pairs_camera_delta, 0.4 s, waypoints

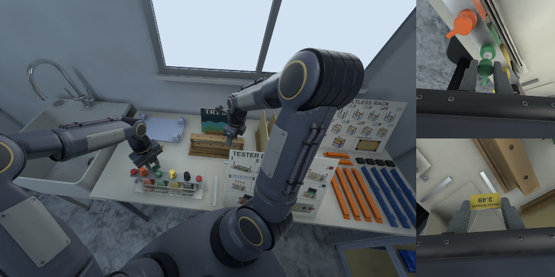R 111 9 742, 0 62 79, 58 -64 50, 47. L -229 126 681, 10 72 69, 67 -56 48, 23. Base. Head -25 52. Camera 799, 0 -61 -79

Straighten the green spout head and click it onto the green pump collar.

R: position x=+0 y=+0 z=+0 grip=-6 | L: position x=+0 y=-2 z=-4 rotation rx=+5.1 ry=+15.9 rz=+23.3 grip=-9 | head pan=+0.1 tilt=+0.0
